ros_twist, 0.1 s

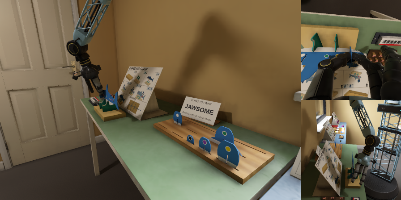R 755 70 122, 29 -21 -93, 73 67 8, 0, tips 0 -11 175, 30 95 176, 0 11 178, -30 95 176. Camera -100 -380 298, 96 15 -25, 15 -99 -2

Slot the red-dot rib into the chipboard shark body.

twist: {linear: {x: 0.000, y: 0.000, z: 0.000}, angular: {x: 0.00, y: 0.00, z: 0.00}}
gripper: {position: 0.000}
thumb: {thumb_x: 0.000, thumb_y: -0.012, thumb_z: -0.005}
index: {index_x: 0.000, index_y: 0.000, index_z: 0.000}
middle: {middle_x: 0.000, middle_y: 0.000, middle_z: 0.000}
ring: {ring_x: 0.000, ring_y: 0.000, ring_z: 0.000}
